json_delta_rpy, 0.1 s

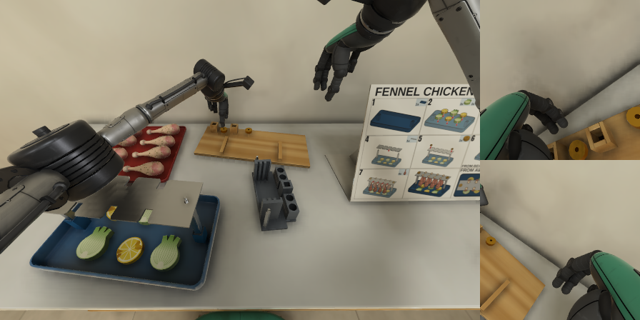R 571 -199 255, -1 1 -100, 100 -1 -1, 42, tips 15 19 124, 24 75 125, 6 76 125, -10 41 66, -21 39 60. L 737 64 71, 0 0 -100, -100 0 0, 42, tips 15 -18 124, 24 -75 126, 6 -76 125, -10 -40 66, -21 -39 60. Base. Head 0 34. Camera 168 0 424, 71 0 -71, 0 -100 0

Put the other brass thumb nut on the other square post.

{"left": {"position": {"x": 0.8, "y": 0.0, "z": -11.5}, "grip": 0.41, "thumb": {"thumb_x": -0.1, "thumb_y": -1.9, "thumb_z": 0.0}, "index": {"index_x": 0.0, "index_y": 3.1, "index_z": 0.0}, "middle": {"middle_x": 0.0, "middle_y": 2.1, "middle_z": 0.0}}}
